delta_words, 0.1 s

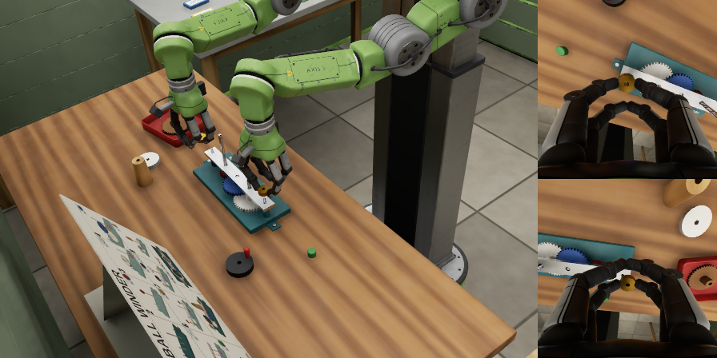R -257 822 1073, -1 100 -1, -69 0 72, 0, tips 18 -7 142, 18 5 141, -18 18 146, -18 -17 146. L -85 829 911, 0 100 0, -81 0 59, 19, tips 18 16 147, 18 -19 146, -18 -6 142, -18 6 142. Base. Camera 1780, -7 67 74, 100 10 0

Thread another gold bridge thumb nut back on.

R right 21 down 8 ccw 11 tipright 1t500498501i500503502m500491497r500509497 L left 1 down 6 away 5 ccw 2 close 15t500487494i500520492m500509496r500493496 B500500500
